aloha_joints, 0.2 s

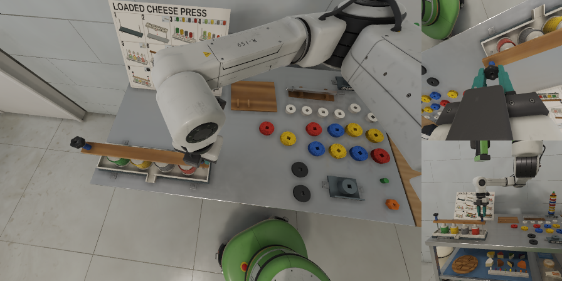R joints 36 75 -97 127 -106 93 134, 606 151 177, 0 0 -100, 67 74 0, 30. Torso joints 488. Base. Head -24 69. Camera 493 172 583, 33 -15 -93, -41 -91 0
[0.621, 1.317, -1.687, 2.211, -1.844, 1.629, 2.332, 0.32, 0.488, 0.000, 0.000, 0.000, -0.419, 1.200]

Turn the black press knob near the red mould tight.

[0.622, 1.317, -1.685, 2.211, -1.843, 1.630, 2.339, 0.44, 0.489, 0.000, 0.000, 0.000, -0.418, 1.199]
